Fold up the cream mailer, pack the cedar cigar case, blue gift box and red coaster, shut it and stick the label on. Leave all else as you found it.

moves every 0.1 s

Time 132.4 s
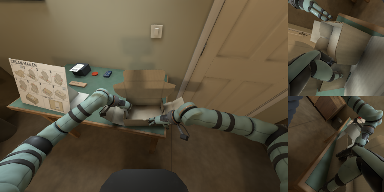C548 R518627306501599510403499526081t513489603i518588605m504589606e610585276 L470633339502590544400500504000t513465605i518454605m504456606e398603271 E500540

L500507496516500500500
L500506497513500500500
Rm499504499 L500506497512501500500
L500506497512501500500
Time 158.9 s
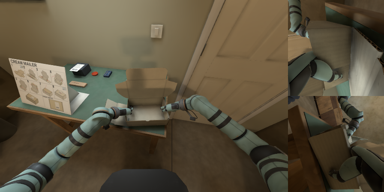C548 R531635336475588540403478486007t511531603i518550604m504551604e606601265 L472634337498565576400500497000t511465605i517455605m503454606e402617252 E500540

R501498500t502507498i499496499 L504504498
L505504499
L505504499
L504504499502500500500
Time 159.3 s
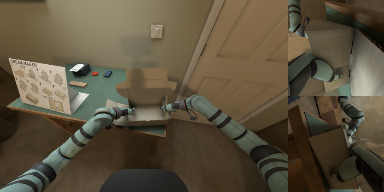C548 R532635336475588540403479486007t511531603i517549605m504551604e606601265 L474634337498565576400500497000t511465605i517454605m503455606e404618252 E500540

L503504499503500500500
L501504498504500501500i500508497m500504498
L500505498505500501500
Rt501508498m500499500 L500505498506500500500
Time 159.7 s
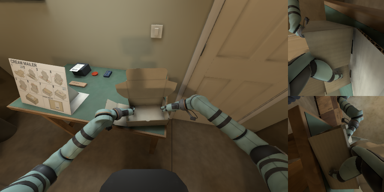C548 R532635336475588540403478486007t511531603i517550605m504551604e606601265 L475634337497562578400500496000t512465605i518454605m503455606e405619251 E500540

L500506498506500500500
L500506498506500500500
L499506498507500501500
hold
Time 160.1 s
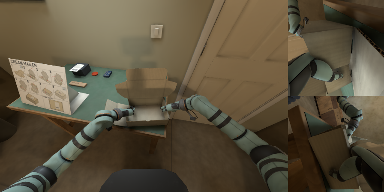C548 R532635336475588540403479486006t511531604i517550605m504551604e606601265 L474633337496560580400499496000t513466605i518454605m503455606e405620250 E500540

hold
R500499500t500508497i500495499
R500502500t500509497m500498500
R500504500m500498499
R500507500
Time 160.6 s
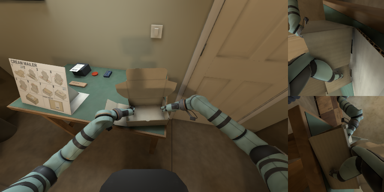C548 R532635336475588540403478486006t510531603i517549605m504550604e606602265 L474633337496560580400499496000t513466605i518454605m503455606e405620251 E500540

R500509500
R500511500t504508497i500494498m500499500
R500511500
R500512500
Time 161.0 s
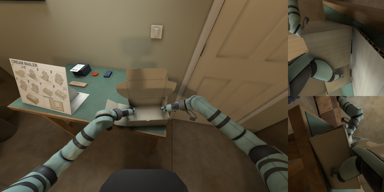C548 R532636337475588540403478487006t509532603i518549605m504550604e606602266 L475634338496560580400499496000t513466605i518454605m503455606e405620251 E500540

R500512500501499500500
hold
R500512500
hold
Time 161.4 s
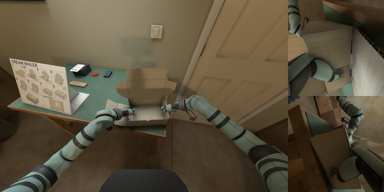C548 R532636337475588539403478487006t509531603i518549605m504550604e606602266 L475634338496560580400499496000t513466605i518454605m503455606e405620252 E500540

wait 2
R500511500
R500509500
R500508500
R500507500
hold
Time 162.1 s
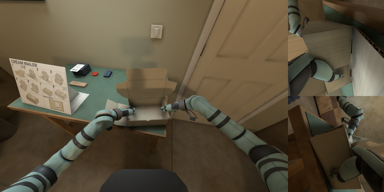C548 R532636337475588539403478487006t510531603i518549605m504550604e606602266 L475633338496560580400499496000t513465605i518454605m503455606e405620251 E500540

hold
R500506500 L500504499t501493498i500504499m501502499
L500502499t500501500i500501500m500501500
L499501499i500499500m500499500
L499500499t500501500i500498500m500498500
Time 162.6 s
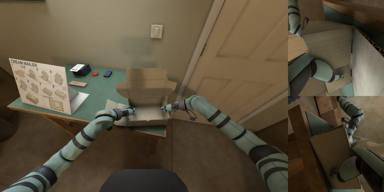C548 R532636336475588540403478487006t510531603i518549605m504550604e606602265 L475633337496559580400499496001t513468605i518453606m503455606e405620251 E500540

L500500499t500501500i500497500m500497500
L500498498t500502500i500497500m500497500
L500495495t500509499i500492500m500492500
L500491493502500499500t500516499i500488500m500488500
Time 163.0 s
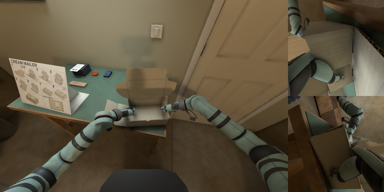C548 R532636336475588540403478486006t510531603i518549605m504550604e606602265 L475632336497557582400499496009t513471605i518449606m503450606e405620249 E500540

L500486491497501499500t500520498i500484499m500487499e498498501
R500507500 L499482491490501500500t500518500i500483500m500486500e497494511
L498480490484500500500t500512500i500487500m500486500e494487522
L498477489479500499500i499493500e490481530
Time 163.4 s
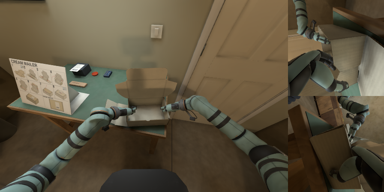C548 R532636337474588540403478486006t510531603i518549605m504550604e606602265 L474625332498568573400500497048t513492604i518429606m503433606e403617254 E500540

L497476489477501499500e489476534
L494477491477501499500e487472532
L484480495477502496500e481471522
L472483499478503492500e476472510
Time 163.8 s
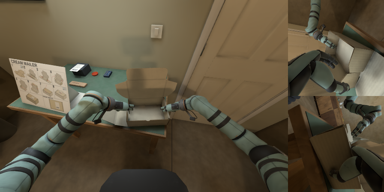C548 R532636336474588540403478486006t510531603i518549605m504550604e606602265 L470616327502589546400503498054t513494604i517427605m503428605e396606265 E500540

L464484502479503490500e475475501
R500508500 L459486505480503489500
L458487506480503488500
L457488506482503488500
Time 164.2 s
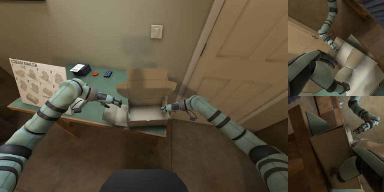C548 R532636337474588540403478486006t510531603i518549605m504550604e606602265 L454611327519597518402519500054t513494604i517427605m503428605e386596265 E500540

R500507500 L453494507488503488500
L450502508494502489500
L449507508497501489500e495501491
L453511508499500490500
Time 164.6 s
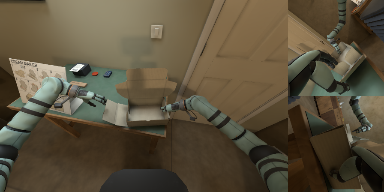C548 R532636336475588540403478486006t510531603i518549605m504550604e606602265 L433610329537593506407537500054t513494604i517427605m503428605e382593261 E500540

L469520506500500494500
L488528504500500497500
L505531503
L516528502
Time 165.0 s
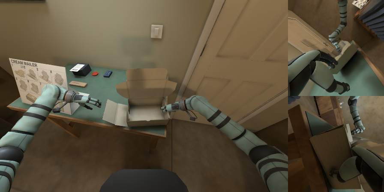C548 R532636336475588540403478486006t510531603i518549605m504550604e606602265 L426622331543590505410544500054t513494604i517427605m503428605e385597260 E500540

L525518502
L531507501
L532493500
L531484499
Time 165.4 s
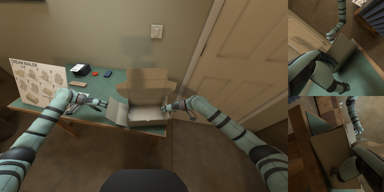C548 R532636336475588540403478486006t510531603i518549605m504550604e606602265 L439625332543590505410543500054t513494604i517427605m503428605e389602262 E500540

L530481499
L531482500m501499500
L532484500
L533486500
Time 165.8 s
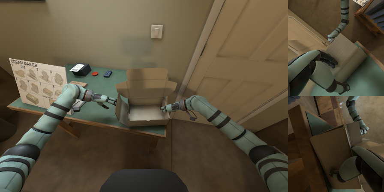C548 R532636336474588540403478486006t510531603i518549605m504550604e606602265 L452618332542590505409542500054t513494604i517427605m504428605e392602265 E500540

L533490500
L533494500500500499500
L529498500500500498500
L525502501500500496500
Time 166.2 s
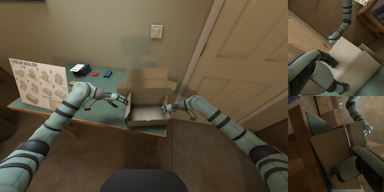C548 R532636336474588540403478486006t510531603i518549605m504550604e606602265 L465615332543590505410543500054t513494604i517428605m504427605e397604269 E500540

L521507501i501499500
L518511501
L515515501m499500500
L512517501i500498500
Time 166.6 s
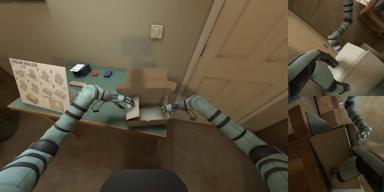C548 R532636336475588540403478486006t510531603i518549605m504550604e606602265 L474619333546589505411546500054t513494604i518428605m504428605e403607270 E500540

L508517501
L506514500m500499500
L503508500
Li500501500
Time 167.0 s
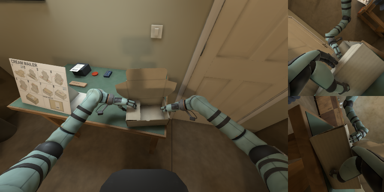C548 R532636336475588540403478486006t510531603i518549605m504550604e606602265 L477626333546589505411546500055t513494604i518427605m503427605e405610269 E500540

hold
hold
L501501501502499506500t500494500i499500500e502499502
L503502502504499512500i500499500
